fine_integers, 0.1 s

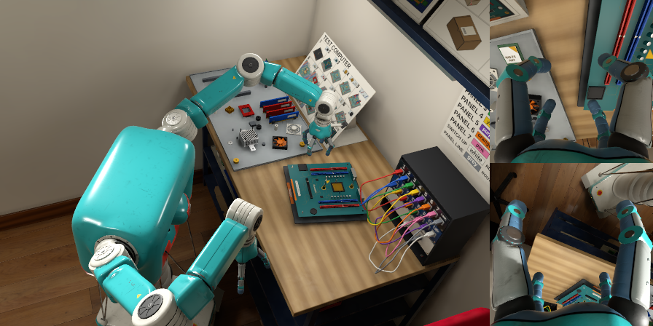R 367 -177 242, 0 -1 -100, -24 97 0, 126, tips 0 -73 123, 72 0 123, 0 72 123, -72 0 123. L 525 472 92, -1 -1 -100, 91 -42 0, 78, tips 0 50 123, 41 0 123, 0 -42 123, -43 0 123. Base. Camera 454 -805 1326, -10 67 -73, 98 21 5
36722,-17662,24165,3754,-31185,78,12610,0,-7257,12321,7239,0,12327,0,7238,12328,-7240,0,12327,52451,47186,9172,26427,16908,-166,7832,0,5013,12346,4130,0,12324,0,-4159,12336,-4314,0,12350,0,0,0

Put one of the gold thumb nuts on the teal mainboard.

36727,-17659,24158,3754,-31194,87,12610,0,-7253,12323,7235,0,12329,0,7235,12329,-7235,0,12329,49514,51698,7224,24624,19489,-46,5926,0,4113,12346,2930,0,12324,0,-2959,12336,-3114,0,12350,-11,1,-1
